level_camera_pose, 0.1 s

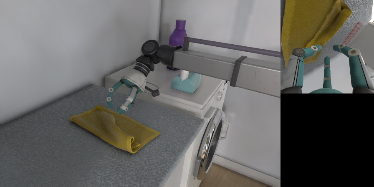R -67 387 669, -49 68 -55, -45 -73 -50, 36, tips 0 -26 146, 22 13 147, -23 13 147. Camera 1303, 1 44 90, 100 -3 0
R483597417451568445455427450036t500500500i500500500m500500500

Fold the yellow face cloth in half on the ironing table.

R493598408452570447459429443028t500501500i499499500m501499500
